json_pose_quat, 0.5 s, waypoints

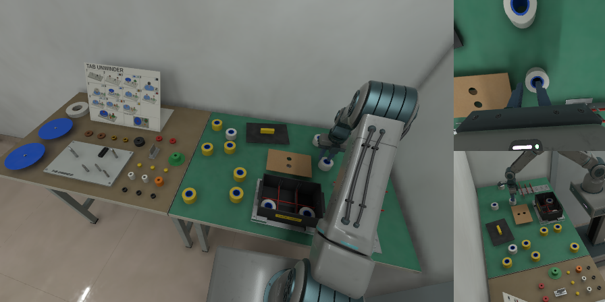R 629 -170 862, 0 1 -100, -6 -100 -1, 27. Base. Camera 0 163 1570, 64 11 -76, 17 -99 0
{"arm": {"position": [0.629, -0.170, 0.862], "rotation": [0.003, -1.000, 0.031, -0.002], "gripper": 0.027}, "base": [0.000, 0.000, 0.000]}

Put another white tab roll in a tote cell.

{"arm": {"position": [0.629, -0.170, 0.844]}}
